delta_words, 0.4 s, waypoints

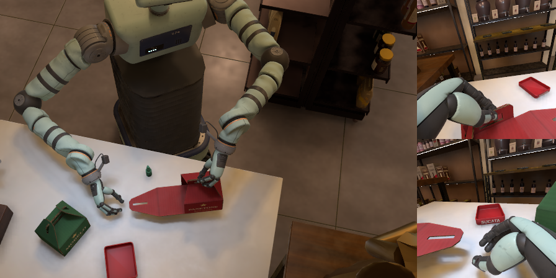R -228 1545 586, 77 63 -14, -19 1 -98, 17, tips 13 25 104, 18 54 105, 3 54 105. L 34 1371 608, -55 83 -9, -16 0 99, 0, tips 13 -35 105, 18 -45 106, 4 -45 105. Base. Camera 1581, 4 88 48, 100 -4 0

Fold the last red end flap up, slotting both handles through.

R right 46 up 5 near 1 tipaway 0 open 1t500499500i500500500m500500500 L right 1 down 6 tipleft 1t504474487i498520490m500508496 B500500500
